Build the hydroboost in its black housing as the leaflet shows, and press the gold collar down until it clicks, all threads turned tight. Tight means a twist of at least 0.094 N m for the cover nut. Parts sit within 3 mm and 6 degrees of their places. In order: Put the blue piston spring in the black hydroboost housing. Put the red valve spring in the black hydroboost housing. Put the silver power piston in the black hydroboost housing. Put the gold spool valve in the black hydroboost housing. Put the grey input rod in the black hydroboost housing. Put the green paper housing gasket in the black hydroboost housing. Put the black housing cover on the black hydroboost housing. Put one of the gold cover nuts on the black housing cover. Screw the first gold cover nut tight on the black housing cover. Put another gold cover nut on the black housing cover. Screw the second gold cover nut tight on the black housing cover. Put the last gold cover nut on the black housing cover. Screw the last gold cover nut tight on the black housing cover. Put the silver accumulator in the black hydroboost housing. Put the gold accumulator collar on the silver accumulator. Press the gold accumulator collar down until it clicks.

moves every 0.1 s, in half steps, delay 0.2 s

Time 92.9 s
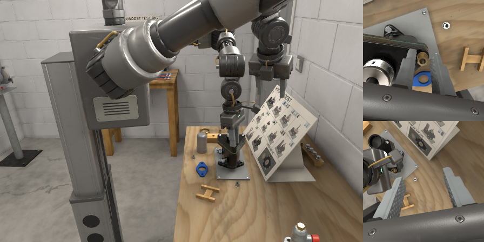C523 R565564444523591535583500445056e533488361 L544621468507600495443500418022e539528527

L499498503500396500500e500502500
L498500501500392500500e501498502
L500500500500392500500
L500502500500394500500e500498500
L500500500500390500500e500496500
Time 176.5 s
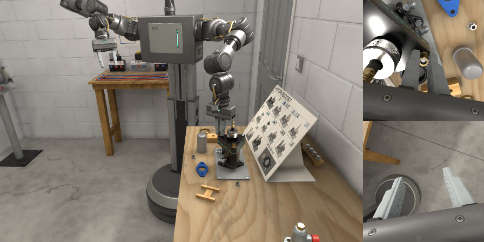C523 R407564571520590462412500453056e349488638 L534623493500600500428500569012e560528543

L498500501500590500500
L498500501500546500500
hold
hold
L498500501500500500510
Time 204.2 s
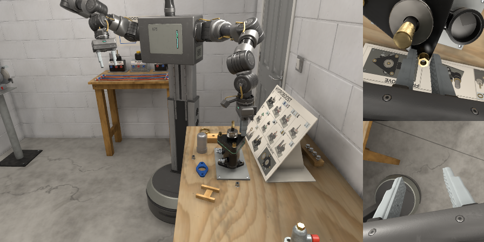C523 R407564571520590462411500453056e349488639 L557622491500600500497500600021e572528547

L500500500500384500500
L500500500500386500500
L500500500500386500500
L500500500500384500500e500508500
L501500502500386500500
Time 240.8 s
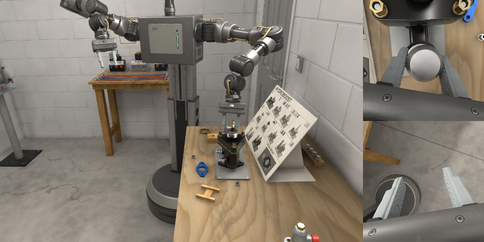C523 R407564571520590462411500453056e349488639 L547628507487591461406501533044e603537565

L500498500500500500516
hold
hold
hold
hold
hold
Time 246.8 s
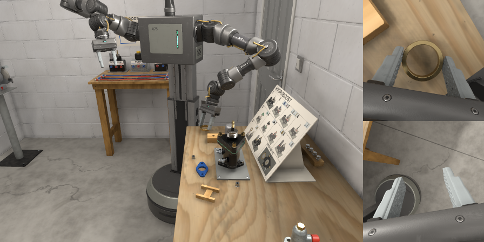C523 R407564571520590462411500453056e349488639 L524648565470593476438500578057e601552566

L520406443499470498500
L522408437499468498500
L526420436497466499500
L525430429497466499500
L525448429500464500500
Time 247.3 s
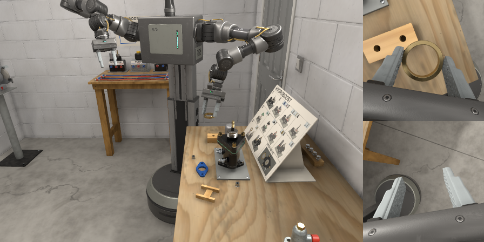C523 R407564571520590462411500453056e349488639 L529625552477592469420500560057e602535564

L524464432500462500500
L524476432499462498500e479470484
L523484430501462497500e474478479
L521492431502462499500e474488479
L523498435500462500500e475490481
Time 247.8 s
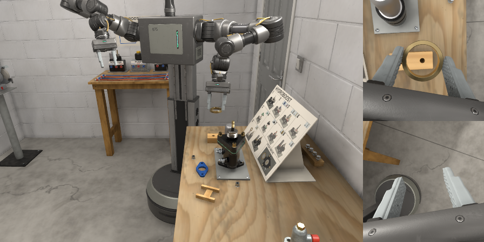C523 R407564571520590462411500453056e349488639 L535612534489592462405501531057e600526563

L522498442499462498500e475490481
L522498446499464498500e472494480
L521500445500470500500
L523504444499476503500
L529514456499482503500
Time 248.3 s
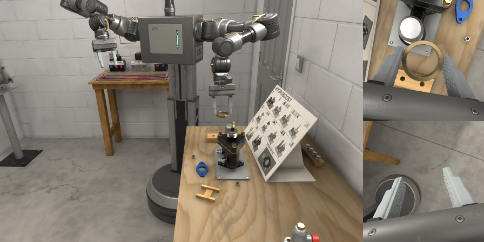C523 R407564571520590462411500453056e349488639 L541611517502592462400501497057e593523558

L533520472501486502500
L523516488500492500500
hold
hold
L498496501500500500500
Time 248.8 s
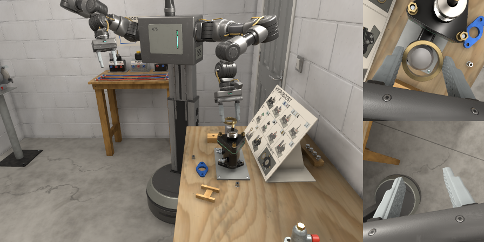C523 R407564571520590462411500453056e349488639 L547615507507593463402500482057e592526557

hold
L500502500
L500512500
L498522501501500502500
L498526501
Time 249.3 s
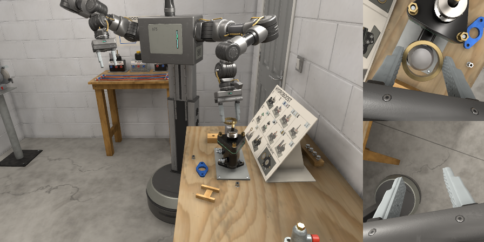C523 R407564571520590462411500453056e349488639 L547615507507593463402500482057e592526557

L499526503
L499534503
L501544502
L500550500
L500550500e489518492
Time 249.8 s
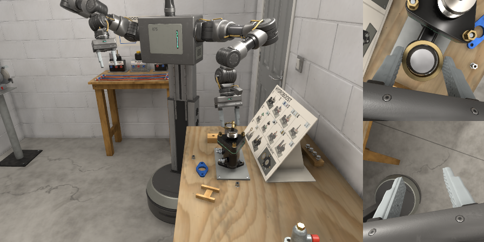C523 R407564571520590462411500453056e349488639 L547622507507593463402500481057e591529556

L500548500e489518492
L500540500
L499524503
hold
L498500501
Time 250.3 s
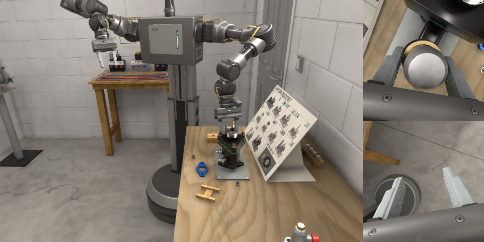C523 R407564571520590462411500453056e349489639 L547635507507593464402500481057e589535554

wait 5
L498498501
hold
hold
L498498501500500500510
L498498501500500500507
hold
hold
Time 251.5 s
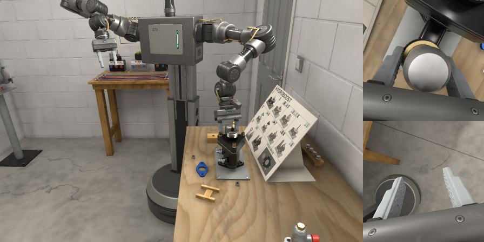C523 R407564571520590462412500453056e349488639 L547636507507593463402500481057e588536554

L500498500507500501500
L499498503521500503500
L499494503532500506500
L500492504536500509500
L498492505536500509500
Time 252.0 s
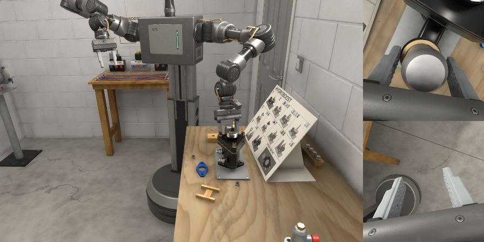C523 R407564571520590462411500453056e349488639 L547635507506595470402500482064e587535554

L498492505535500507500
L497492504525500505500
hold
hold
hold
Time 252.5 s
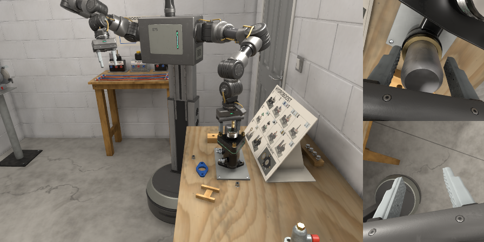C523 R407564571520590462411500453056e349488639 L546633508500600499402499481064e581534550

L503500501502500499485
hold
L500500500500500500500
hold
hold
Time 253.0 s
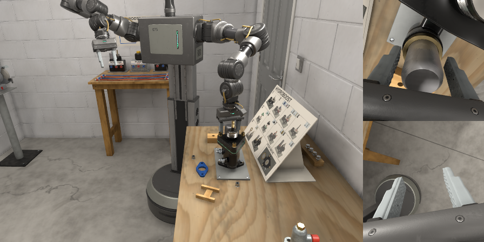C523 R407564571520590462411500453056e349488639 L546633508500600501402500482058e580534550

hold
L500504500
L500512500
L500516500
L500514500
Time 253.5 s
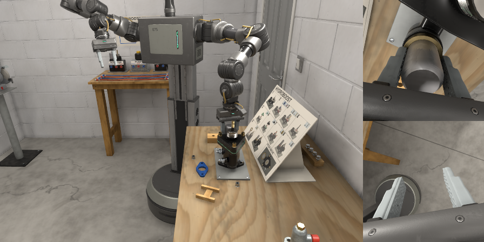C523 R407564571520590462411500453056e349488639 L546634508500600500402500481049e580534550

L500516500
L500522500
L500528500
L500534500
L500534500
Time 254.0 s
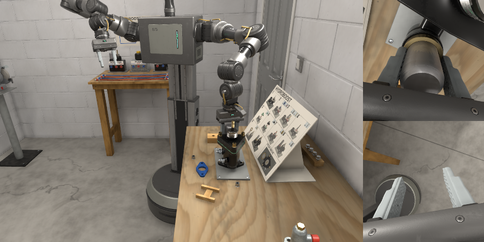C523 R407564572520590462412500453056e349488639 L546635508500600499402500481049e579535550

L500534500
hold
hold
L500524500
L500512500
L500502500
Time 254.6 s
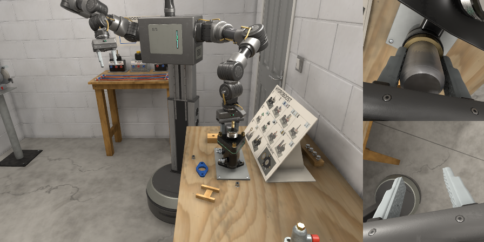C523 R407564572520590462412500453056e349489639 L546635508500600500402500481049e579535549

L500492500500500500519
L500490500
hold
hold
hold
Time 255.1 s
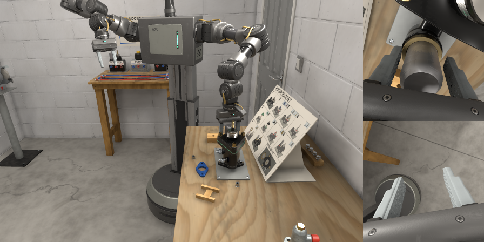C523 R407564570520590462411500454056e349489639 L546634508500600500402500481067e580535550

L500506500
L500510500
L500512500
L500512500
hold
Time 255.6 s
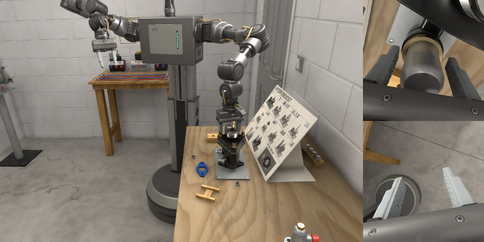C523 R407564571520590462411500453056e349488639 L546635508500600500402500481068e580535550

hold
hold
L498500501500500500460
L498500501500500500460
L500500500500500500460
L496500500501502502490
